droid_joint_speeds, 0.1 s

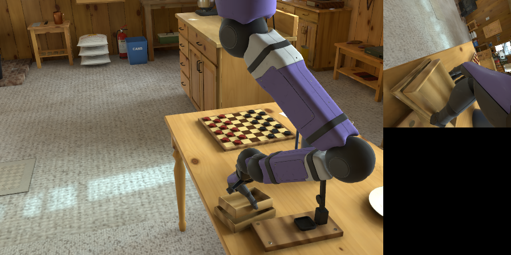R joints -19 -58 130 30 -37 -19, 108 -84 72, -4 -34 -94, 99 9 -8, 93, tips 15 -11 121, 21 101 120, 4 98 123, -13 94 119, -28 94 102. Torso joints 589. Base. Camera -797 491 835, 83 -36 -43, -41 -91 -3

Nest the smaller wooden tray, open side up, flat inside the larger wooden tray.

[-0.24, 0.00, -0.08, 0.16, 0.02, 0.11, 0.13, 0.000, 0.000, 0.000, 0.000, 0.000, 0.000, 0.000, 0.000, 0.000, 0.000, 0.000, 0.000, 0.000, 0.000, 0.000, 0.000, 0.000, 0.000, 0.00]
